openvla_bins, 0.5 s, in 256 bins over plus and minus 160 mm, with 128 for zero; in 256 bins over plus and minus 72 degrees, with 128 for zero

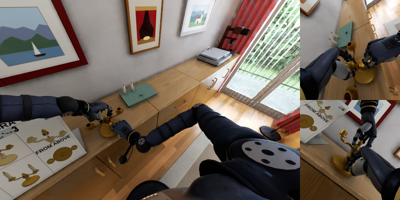R -206 179 594, -54 25 80, -59 -79 -15, 2, tips 15 39 124, 23 56 125, 7 56 125, -10 40 66, -21 39 60. L -249 100 562, -2 71 71, -46 62 -63, 32, tips 15 -23 124, 24 -71 125, 7 -70 125, -10 -41 66, -21 -39 60. Base. Camera 591, 2 -71 -71

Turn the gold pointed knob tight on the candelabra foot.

128 128 128 128 128 128 57 128 128 128 128 128 128 128 128 128 128 128 128 128 128 128 128 128 127 129 99 98 85 128 128 128 128 128 128 128 128 128 128 128 128 128 128 128 128 128 128
